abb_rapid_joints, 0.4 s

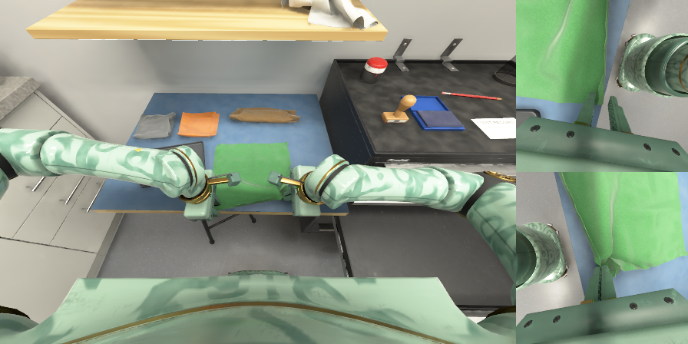R joints 62 40 -80 138 76 -107 33, 360 -86 848, 29 22 -93, 96 1 30, 2. L joints 85 41 -101 135 92 -93 34, 329 119 838, 4 -11 -99, -100 0 -4, 24. Torso joints 280. Base. Head 0 58. Camera 159 0 1301, 53 0 -85, 0 -100 0
T_ROB_R: MoveAbsJ [62.1,39.7,-80.2,138.0,76.2,-107.1,33.2], vmax, fine, tool0;
T_ROB_R: g_MoveTo 1.9;
T_ROB_L: MoveAbsJ [85.3,41.4,-101.4,135.3,91.8,-92.8,34.4], vmax, fine, tool0;
T_ROB_L: g_MoveTo 24.2;
Set_torso [280.2];
Set_base [0.0,0.0,0.0];
Set_head [-0.1,58.0];

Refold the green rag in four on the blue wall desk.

T_ROB_R: g_MoveTo 0.0;
T_ROB_L: MoveAbsJ [86.6,41.2,-101.0,136.0,93.7,-93.4,35.3], vmax, fine, tool0;
Set_base [0.1,-0.2,0.0];
